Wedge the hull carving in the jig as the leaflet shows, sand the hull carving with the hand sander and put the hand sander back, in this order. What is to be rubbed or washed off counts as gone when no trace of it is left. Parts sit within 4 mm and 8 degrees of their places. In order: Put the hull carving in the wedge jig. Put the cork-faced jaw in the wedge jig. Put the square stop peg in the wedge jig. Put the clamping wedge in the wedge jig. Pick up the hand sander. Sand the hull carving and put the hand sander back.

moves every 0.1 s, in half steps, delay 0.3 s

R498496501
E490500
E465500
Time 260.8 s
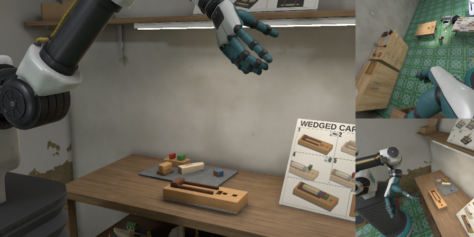C512 R545509470585552494468544416096t515488623i521606624m504606625r487607622l472604602e482467426

R496498501 E436500
E416500
E417500
R497496500 E441500
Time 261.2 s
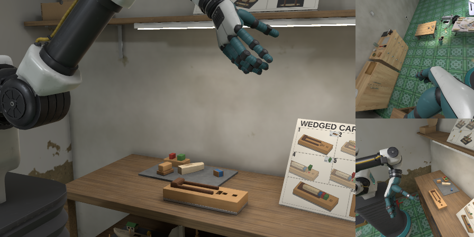C512 R545509470585552494468544416096t515488623i521606624m504606625r487607622l472604602e483467426

hold
hold
hold
hold
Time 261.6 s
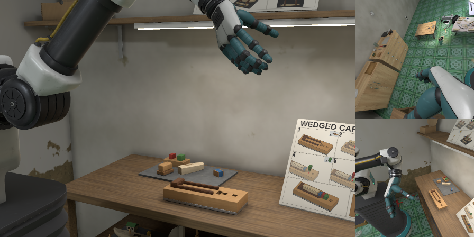C512 R545509469585552494468544416096t515488623i521606624m504606625r487607622l472604602e482467426

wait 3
Ri499500500m500496500
Ri497500500m500476497r500484501l500495502
Ri496500500m501450480r500456492l502471507
Ri495500500m502446456r502438465l506442491
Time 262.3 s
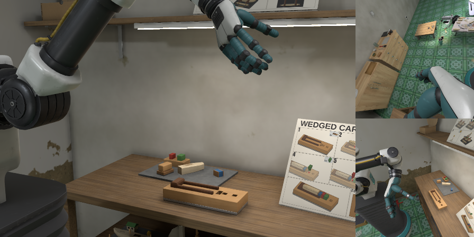C512 R545509469585552494468544416096t515488623i521606624m504605625r487607622l472604602e482467426

Rm502466457r503453448l507442463
Rm501488474r502479458l505468455
Rr501497481l501493470
Rm500499495l500501487
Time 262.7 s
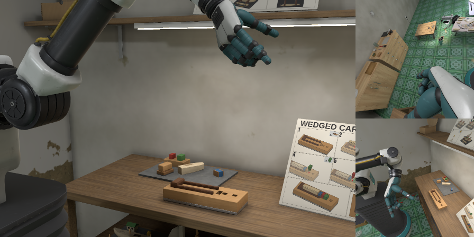C512 R545509469585552494468544416073t515488623i516605624m506546586r489543589l478545593e482467426

Rr500500498
Rr500501496
hold
Rr500500498
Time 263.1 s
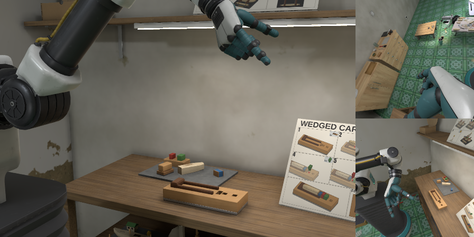C512 R545509469585552494468544416072t515488623i515605624m506544575r490539570l479539561e482467426

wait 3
B501500501
B505501509
B512501521
B520502533
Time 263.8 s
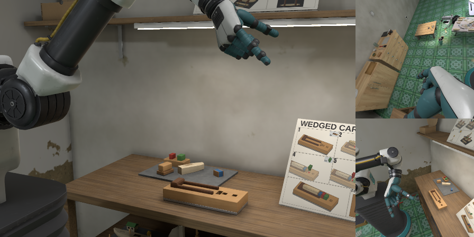C512 R545509470585552494468544416072t515488623i515605624m506544574r490540566l479539560e483467426

B528504546
B534505557
B539506565
B543507571
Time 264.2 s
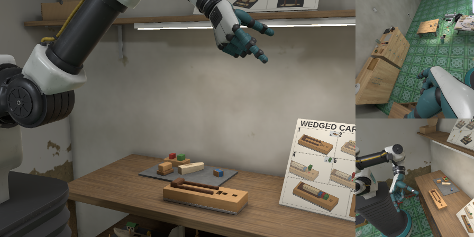C512 R546509485586552501474544414072t515488623i515605624m506544574r490540566l479539560e488467443

B545507575
B547507578
B546507577
B544507574
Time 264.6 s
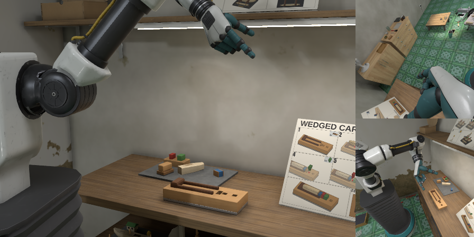C512 R542509534584552517491544410072t515488623i515605624m506544574r490540566l479539560e494467480

B541507569
B537506561
B530505551
B524503540
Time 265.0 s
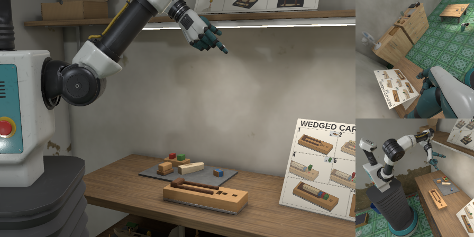C512 R527509585578552535511543411072t515488623i515605624m506544574r490540566l479539560e491467521

B516502528
B508501514
hold
hold
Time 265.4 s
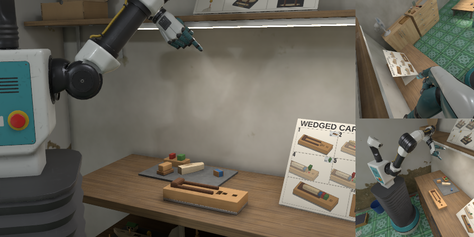C512 R511509615572552546524543413072t515488623i515605624m506544574r490540566l479539560e487467543

hold
hold
hold
hold
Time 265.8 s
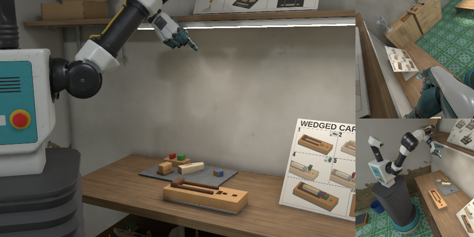C512 R510509617571552547525544414072t515488623i515605624m506544574r490540566l479539560e486467545

hold
hold
hold
hold
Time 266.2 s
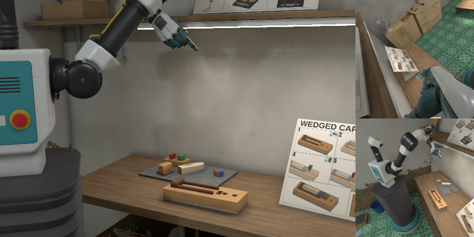C512 R509509618572552547525544413072t515488623i515605624m506544574r490540566l479539560e486467545

hold
hold
hold
hold
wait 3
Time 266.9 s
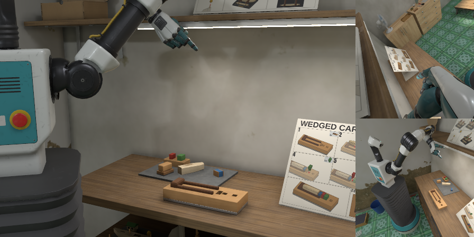C512 R509509618572552547525544414072t515488623i515605624m506544574r490540566l479539560e486467545

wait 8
R494514516511500510500t500511502i500483502
R491534535525502522500
R488556556540506535500t500513501i500486501
R482568567547508545500t500510500i500497500
R475574577553514555500t500509500i500497500
R472576579556518560500t500508500i500497500
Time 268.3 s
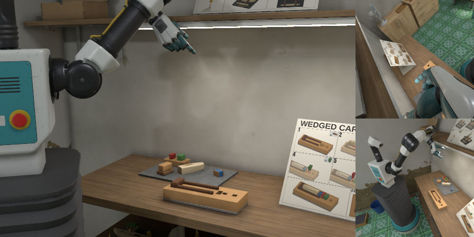C512 R508515624566553553517559421052t515499625i515589626m506544574r490540566l479539560e489470546

R469578582555524568500t500502500i500497500
R469580582554528572500t500502500i500497500
R468578580552532576500t500498500i500501500
R497498503501500502500t500502500i500497500m500500499r500501499l500501499
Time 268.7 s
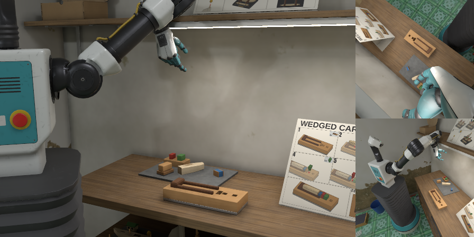C512 R503531640552554566479583448041t515509625i515585626m506544574r490540566l479539560e498481550

Rt500507499i500492499m500500497r500500497l501500497
Rl501500497
Rt500508499i501492499m500500497r500500497l501500497
Rt500506500m500500497r500500497l501500497
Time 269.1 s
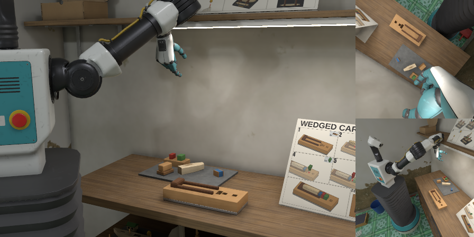C512 R502532642550555567473584452037t515511625i515581626m506544573r490540565l479539559e498482550

Rt500495501i500507501m500500503r500500502l500500502
Rr500500502l500500502
Rt500493500r500500502l500500502
Rr500500502l500500502
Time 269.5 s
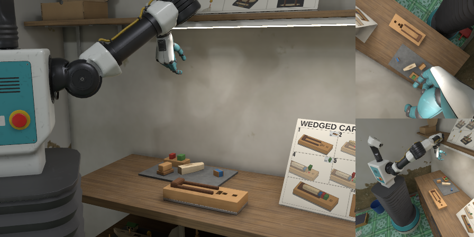C512 R502532642550554567474584452028t515517624i516576625m506544571r490540562l479539556e499482550

R495494494
R487488482
R477482464
R466480445
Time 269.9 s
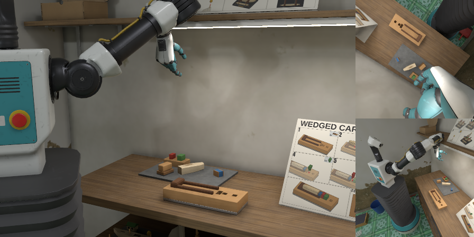C512 R502532642550555567473584452038t515511624i515583626m506544574r490540566l479539559e499482550

R460484430
R457490423
R457500423
R458510427
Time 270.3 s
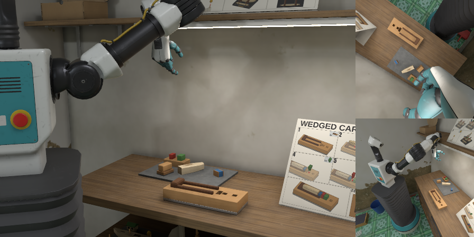C512 R497530632550554567474584452038t515510624i515583626m506544574r490540566l479539560e502484543

R453528455505498502500
R444548497514492502500
R432562529520486506500
R421570538525484511500
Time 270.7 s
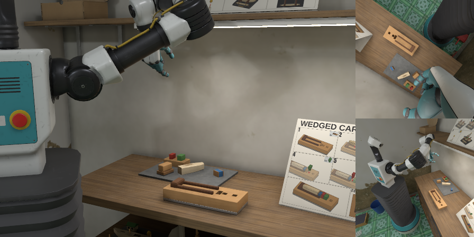C512 R488532619549553569474584453038t515510624i515583626m506544574r490540566l479539560e509495537

R412570538529482520500
R406566536529482526500
R405562536526484534500
R405558538525488541500
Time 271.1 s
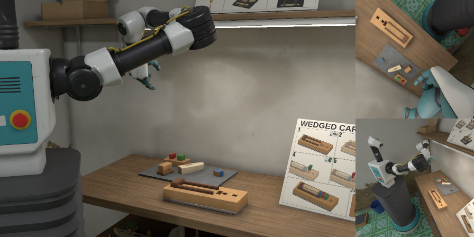C512 R474545625539544581472589465038t515510624i515583626m506544574r490540566l479539560e511501542

R414548539522492545500
R431536536517494543500
R447528533514498540500e518624520
R451524533511500539500
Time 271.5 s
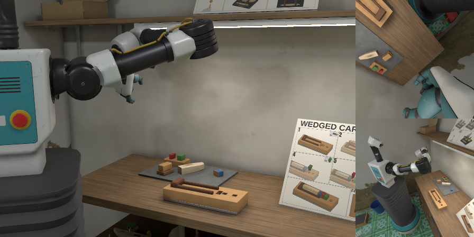C512 R456557632522536591452585478038t515510624i515583626m506544574r490540566l479539560e512508547

R450526540511504550500
R450528549513508562500
R453530556513514573500
R461528559511518583500
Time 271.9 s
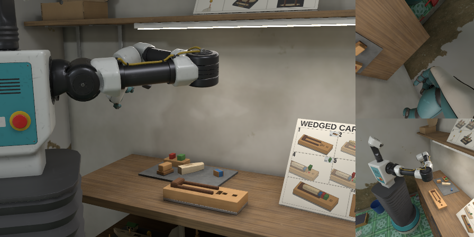C512 R447563639512533594429569484038t515510624i515583626m506544574r490540566l479539560e514531550

R472524561510524594500
R490518555509530597500
R500512544508530591500
R508506532507526574500e470584476
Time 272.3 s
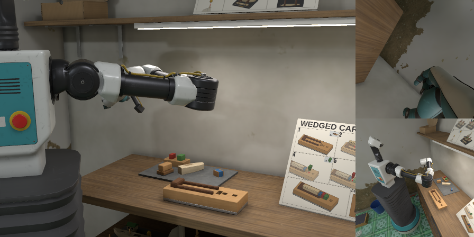C512 R439569650506531595402521499038t515510624i515583626m506544574r490540566l479539560e512550549

R510502522506522561500e473562479
R510500517505520555500e460574479
R511502515504520553500e442600473
R517500514504522553500e426606472
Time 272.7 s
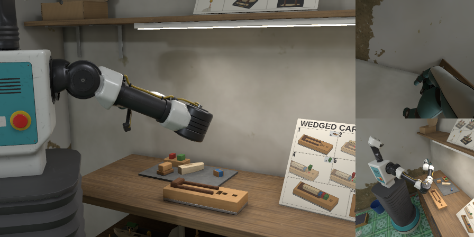C512 R441571658507530595407467517038t515510624i515583626m506544574r490540566l479539560e506568546

R517500514504526553500e434584479
R520500515503528556500e450558492
R530500517506534572500
R545504517506540587500
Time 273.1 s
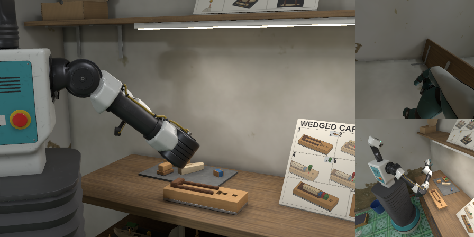C512 R445572661510531595429436528038t515510624i515583626m506544574r490540566l479539560e493587541

R556512517508546595500
R563520513509550597500
R565528512511554592500
R568532509509556588500
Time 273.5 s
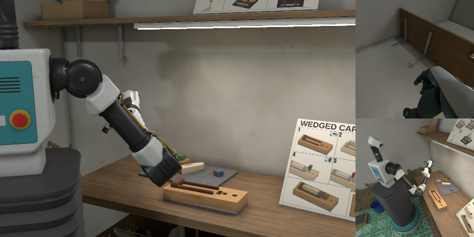C512 R455574665516534593483409537038t515510624i515583626m506544574r490540566l479539560e479599540

R569538506508558582500
R570544504508558577500
R566548501508560571500
R565548497505560566500
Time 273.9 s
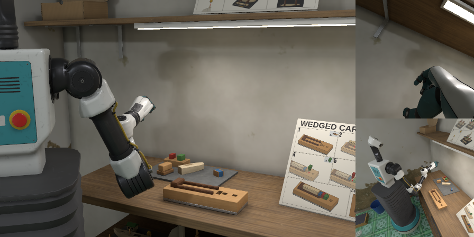C512 R469581666526542587550417525038t515510624i515583626m506544574r490540566l479539560e460607545

R564552495504562562500
R565556493502566558500
R565562488501570556500
R564566482499574555500
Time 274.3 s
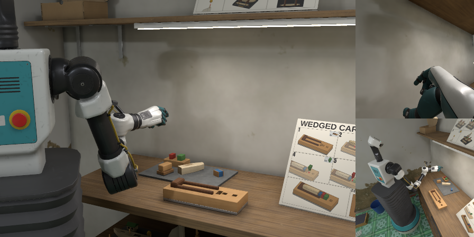C512 R482593666537553576586450493038t515510624i515583626m506544574r490540566l479539560e450606556

R564568476496576554500
R561568470494576549500
R554562465492570541500
R543552463493562534500
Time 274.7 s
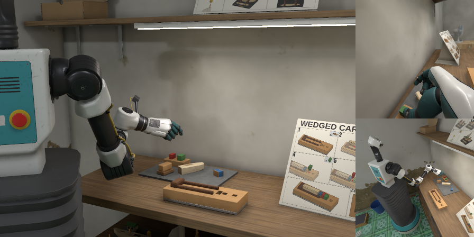C512 R495608662545570556585484450038t515510624i515583626m506544574r490540566l479539560e448599571

R530538465492550526500
R521528469493540519500
R510514478496522511500
R504502489498508505500
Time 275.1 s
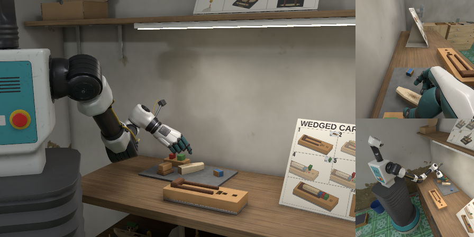C512 R504621655546583532558499419038t515510624i515583626m506544574r490540566l479539560e451589582

hold
hold
hold
hold
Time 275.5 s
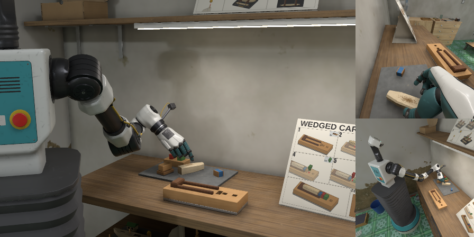C512 R506623652544586526550500413038t515510624i515583626m506544574r490540566l479539560e452587585

hold
R497492497
hold
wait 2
R503518503t500502500i500499500
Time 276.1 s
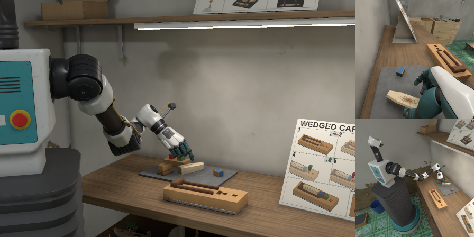C512 R505623652544586526550500413038t515510624i515583626m506544574r490540566l479539560e452587584

R509540509t500507500i500494500m500500499r500501499l500500499
R511548510t500505500i500490500m501500500r500501500l500501500
R510538507t500504500i500495500m500500501l500501500
R508526503502500499500t500503500i500495500m500500501l500500501
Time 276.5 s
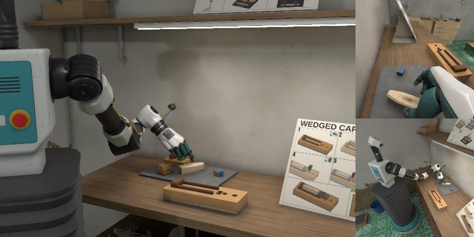C512 R506627653544586525550500413035t515513624i515581626m506544574r490540566l479539559e452586586

R506518499t500503500
R502508499t500504500
Ri500496499m500500499l500500499
R499496498t500507499i500492498m500500498r500500498l500500498
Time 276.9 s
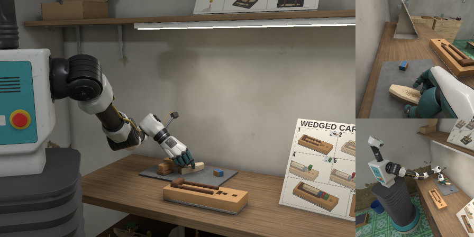C512 R509634654545586526550500413026t515518624i515574626m506544575r490541566l479539560e451583588

Rt500505500i500495500m500500499r500499500l501500500
Rt500504500m500500501
R498496496t500501500i500501500m500500501l500500501
Rt500505499i500495499m500500499r500501499l500500499
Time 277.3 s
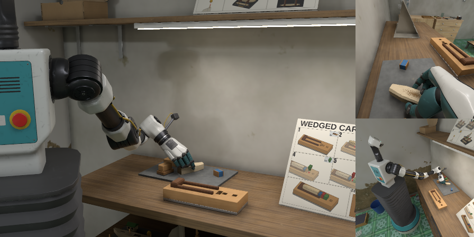C512 R509634654545586526550500413018t515523624i515568625m506543573r490540565l479539559e451583589

Rt500510498i501490497m500500497r500500497l500500497
Rt500511497i501489497m500500497
R498494496t501512497i502488497m500500497r500500497l501500497
R498486496m500500497r500500497
R499476498m500500497l501501498
R499462498i501488497m500500497r500500497l500500498
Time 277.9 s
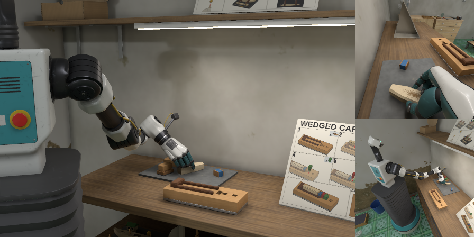C512 R509635654545586526550500413016t515525624i515567625m506544571r491540563l479539557e451583589

R499450498
R498434496m500500497r499500497l500500498
R498420496
R499406498m500500497r500501498l500501498
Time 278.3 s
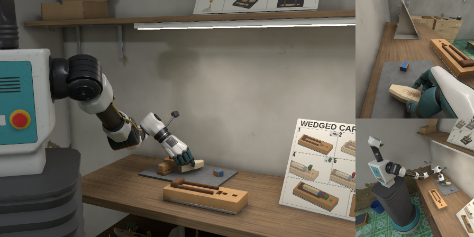C512 R509630654544586526550500413015t515525624i516567625m506544567r491540560l479539554e452584588

R499400498
R497428499
Rm500501499r499502499l500501499
R498494496
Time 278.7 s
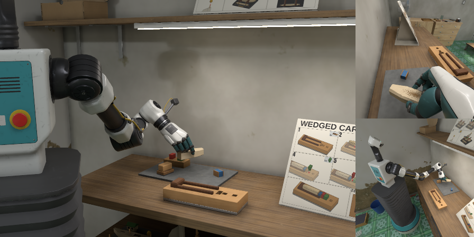C512 R509614654544586526550500413015t515525624i515567625m507544564r490540557l479540552e455583588

hold
hold
B498499499
B493496497
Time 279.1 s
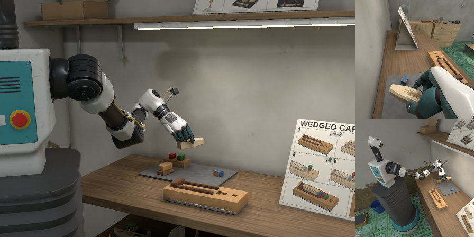C512 R509608654544586526550500413016t515525624i515567625m506545563r490542556l478541551e455582588

B486491493
B478486489
B472482485
B466479482
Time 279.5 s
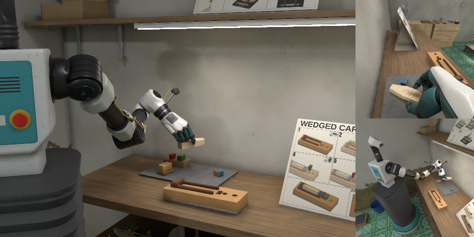C512 R512608651545586525549500413016t515525624i515567625m506545563r490542556l478541551e458582585

B461476480
B459475479
B458474478
B459475478
